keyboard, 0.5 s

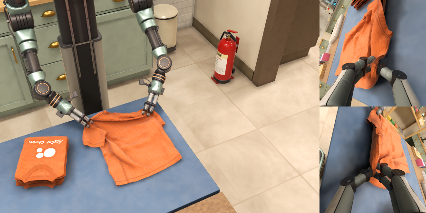R -304 1130 1097, 78 58 -23, 30 -67 -68, 0, tips 0 -3 145, 12 7 148, -12 4 147. L -53 1129 1167, -35 59 -73, -31 67 68, 0, tips 0 6 145, 12 -2 146, -12 -6 146. Base. Camera 1162, 0 68 73, 100 -1 0

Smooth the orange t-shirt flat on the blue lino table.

R> z41 thumb 0 -34 7 index 0 29 5 middle 0 29 5 L> z40 thumb 0 31 8 index 0 -29 5 middle 0 -27 5
